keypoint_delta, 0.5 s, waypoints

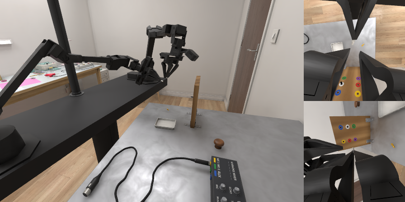R 31 208 712, 84 40 -36, -43 90 0, 1. L 69 186 695, -25 97 -1, 59 16 79, 20. Camera 1188, -1 42 91, 100 3 0

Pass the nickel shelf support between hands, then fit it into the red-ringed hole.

R515520489509490516515483516 L527475536496499495501500502
